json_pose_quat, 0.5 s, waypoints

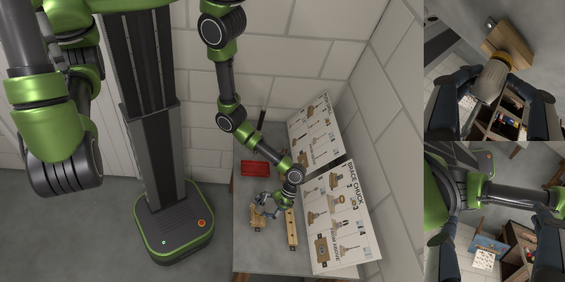R 213 -266 1704, 0 0 -100, 100 0 0, 126, tips 0 -75 146, 12 74 147, -12 74 147. L 447 265 896, -32 -53 -78, 93 -1 -38, 39, tips 0 28 144, 12 -26 146, -12 -30 146. Camera 796 -236 2034, -53 34 -78, 49 87 4
{"right": {"position": [0.213, -0.266, 1.704], "rotation": [0.001, -0.707, -0.707, 0.000], "gripper": 0.126, "thumb": [0.000, -0.075, 0.146], "index": [0.012, 0.074, 0.147], "middle": [-0.012, 0.074, 0.147]}, "left": {"position": [0.447, 0.265, 0.896], "rotation": [0.062, 0.631, 0.702, -0.323], "gripper": 0.039, "thumb": [0.000, 0.028, 0.144], "index": [0.012, -0.026, 0.146], "middle": [-0.012, -0.030, 0.146]}}

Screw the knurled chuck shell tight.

{"right": {"rotation": [0.001, -0.708, -0.707, 0.000]}, "left": {"position": [0.448, 0.262, 0.895], "rotation": [-0.097, 0.886, 0.325, -0.316], "gripper": 0.024, "thumb": [0.000, 0.004, 0.136], "index": [0.012, -0.007, 0.140], "middle": [-0.012, -0.007, 0.140]}}
